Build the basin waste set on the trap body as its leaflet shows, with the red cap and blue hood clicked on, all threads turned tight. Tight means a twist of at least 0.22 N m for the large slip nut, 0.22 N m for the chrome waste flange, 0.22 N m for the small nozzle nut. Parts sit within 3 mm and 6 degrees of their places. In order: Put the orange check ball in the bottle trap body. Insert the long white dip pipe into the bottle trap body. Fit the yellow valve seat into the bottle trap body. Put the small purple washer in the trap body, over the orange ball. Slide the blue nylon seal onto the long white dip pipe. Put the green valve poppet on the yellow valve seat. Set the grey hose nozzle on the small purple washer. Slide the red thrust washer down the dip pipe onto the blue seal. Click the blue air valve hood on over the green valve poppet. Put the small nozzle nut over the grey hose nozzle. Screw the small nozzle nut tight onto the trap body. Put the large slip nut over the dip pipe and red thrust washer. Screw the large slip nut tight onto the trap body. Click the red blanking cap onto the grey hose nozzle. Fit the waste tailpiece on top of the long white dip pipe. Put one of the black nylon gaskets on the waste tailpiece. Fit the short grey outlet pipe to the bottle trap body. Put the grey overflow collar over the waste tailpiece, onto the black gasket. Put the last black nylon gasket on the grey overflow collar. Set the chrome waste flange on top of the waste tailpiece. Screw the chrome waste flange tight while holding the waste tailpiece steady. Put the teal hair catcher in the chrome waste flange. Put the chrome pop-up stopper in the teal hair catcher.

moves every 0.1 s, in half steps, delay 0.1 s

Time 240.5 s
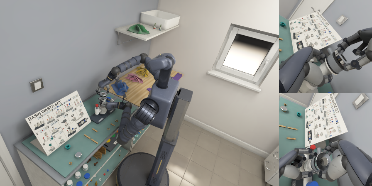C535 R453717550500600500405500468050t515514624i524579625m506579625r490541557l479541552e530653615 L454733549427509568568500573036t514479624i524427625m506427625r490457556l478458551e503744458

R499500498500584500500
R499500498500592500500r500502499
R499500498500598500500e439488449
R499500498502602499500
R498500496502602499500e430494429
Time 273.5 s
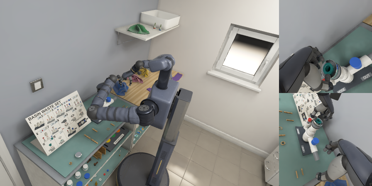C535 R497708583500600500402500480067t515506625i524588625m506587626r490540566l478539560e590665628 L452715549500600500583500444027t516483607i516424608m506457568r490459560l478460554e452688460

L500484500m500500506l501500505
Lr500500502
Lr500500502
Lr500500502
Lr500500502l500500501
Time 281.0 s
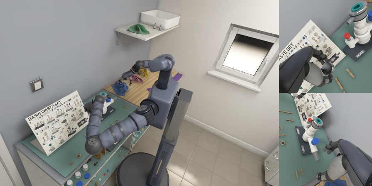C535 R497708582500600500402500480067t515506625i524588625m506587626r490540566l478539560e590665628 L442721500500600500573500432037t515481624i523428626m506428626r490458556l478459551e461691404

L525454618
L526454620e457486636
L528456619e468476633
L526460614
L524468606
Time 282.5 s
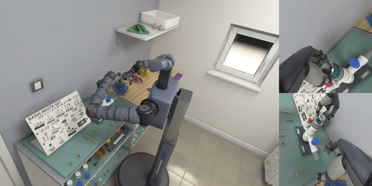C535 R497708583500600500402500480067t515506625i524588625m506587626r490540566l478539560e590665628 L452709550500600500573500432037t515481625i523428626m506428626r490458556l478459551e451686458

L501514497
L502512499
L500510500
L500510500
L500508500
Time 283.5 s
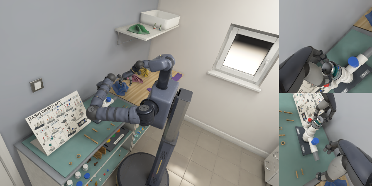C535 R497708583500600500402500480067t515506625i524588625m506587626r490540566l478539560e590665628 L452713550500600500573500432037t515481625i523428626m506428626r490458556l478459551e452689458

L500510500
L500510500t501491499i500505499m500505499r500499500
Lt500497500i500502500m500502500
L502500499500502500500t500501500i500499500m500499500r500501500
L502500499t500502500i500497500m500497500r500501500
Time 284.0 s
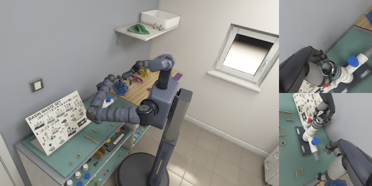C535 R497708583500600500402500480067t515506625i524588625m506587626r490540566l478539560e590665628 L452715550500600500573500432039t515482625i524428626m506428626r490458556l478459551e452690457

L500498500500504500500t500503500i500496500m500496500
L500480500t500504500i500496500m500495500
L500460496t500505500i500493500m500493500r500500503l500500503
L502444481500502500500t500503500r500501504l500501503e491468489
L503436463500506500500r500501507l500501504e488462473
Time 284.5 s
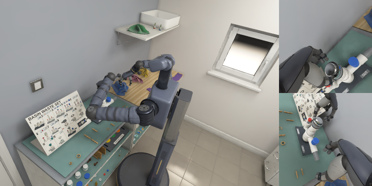C535 R497708583500600500402500480067t515506625i524588625m506587626r490540566l478539560e590665628 L453707548500600500571500430053t515487625i524420626m506420626r490459559l478459553e451685456

L506432436500510500500i500499500l501501504
L508436411500512500500r500500504l500500503
L510446397500514500500r500500502l500500502
L515456388497516499500r500500502l500500502
L517466382497516499500
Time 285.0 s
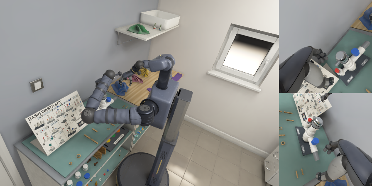C535 R497708582500600500402500480067t515506625i524588625m506587626r490540566l478539560e590665628 L455691525500600500563501422054t515488625i524419626m506419626r490460565l478460558e449679436

L517476384499514498500
L517488393499512498500l501501501
L515498407497510499500
L513510432
L509518456499502498500
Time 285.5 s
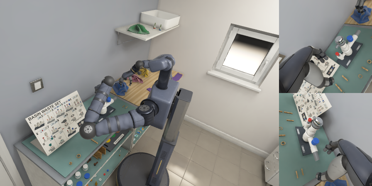C535 R497708582500600500402500480067t515506625i524588625m506587626r490540566l478539560e591665628 L460689498499600500555500416054t515488625i524419626m506419626r490460566l479461559e456680410

L503514479
hold
hold
hold
hold
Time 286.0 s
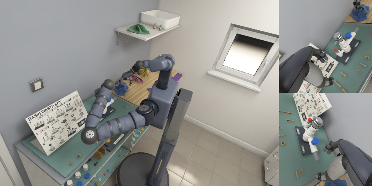C535 R497708583500600500402500480067t515506625i524588625m506587626r490540566l478539560e590665628 L460691496500600500555500416054t515488625i524419626m506419626r490460566l479461559e458681406

hold
hold
hold
hold
hold
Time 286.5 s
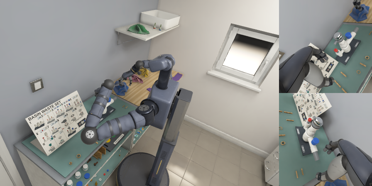C535 R497708583500600500402500480067t515506625i524588625m506587626r490540566l478539560e590665628 L460691496500600500555500416054t515488625i524419626m506419626r490460566l479461559e458681406

hold
hold
hold
hold
hold
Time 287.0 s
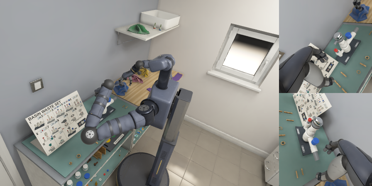C535 R497708582500600500402500480067t515506625i524588625m506587626r490540566l478539560e590665628 L460691496500600500555500416054t515488625i524419626m506419626r490460566l479461559e458681406

hold
hold
hold
hold
hold
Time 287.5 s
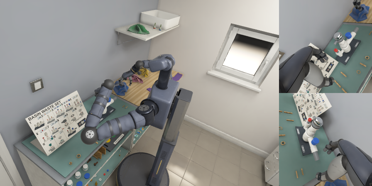C535 R497708582500600500402500480067t515506625i524588625m506587626r490540566l478539560e590665628 L460691496500600500555500416054t515488625i524419626m506419626r490460566l479461559e458681406

done
